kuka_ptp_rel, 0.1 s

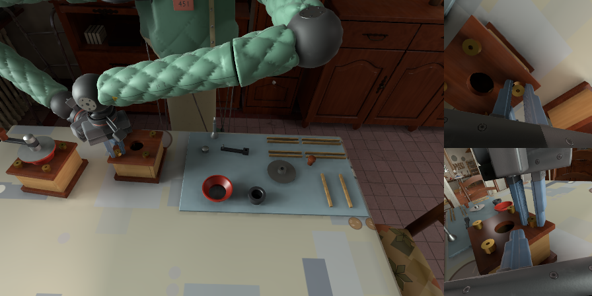R joints 98 100 -143 140 78 17 -24, 464 -331 111, 73 66 -19, 67 -74 0, 0. L joints 94 -5 -104 101 91 -75 -59, 515 -323 116, 0 0 -100, 26 -97 0, 18. Torso joints 643. Base. Camera 1078 -175 716, -63 19 -75, 26 97 3

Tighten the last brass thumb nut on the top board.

R: GRIP(0.1)
L: GRIP(8.5)
